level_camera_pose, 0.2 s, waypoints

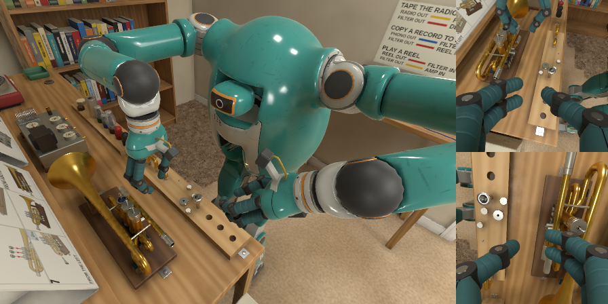R -147 413 395, -2 100 0, -56 -1 -83, 29, tips 0 -23 145, 12 23 147, -12 23 147. L 35 363 305, -63 64 43, 55 -1 83, 21, tips 0 19 146, 12 -19 147, -12 -18 146. Base. Camera 1397, 4 63 77, 100 -6 0
R463603349498600500444499417029t500500500i500500500m500500500 L509591326437564543555499583021t500500500i500500500m500500500 B500500500

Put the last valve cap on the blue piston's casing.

R466606354499600499457499410030t500499500
